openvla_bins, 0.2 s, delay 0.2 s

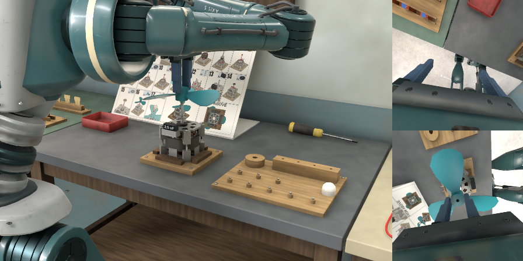R -35 -108 1082, -1 95 32, -52 27 -81, 31. L -418 -188 1142, -1 95 32, 93 12 -33, 110. Base. Camera 435, 1 -95 -32

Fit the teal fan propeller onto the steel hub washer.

128 126 128 128 128 128 1 128 128 128 128 128 128 255 128 128 128
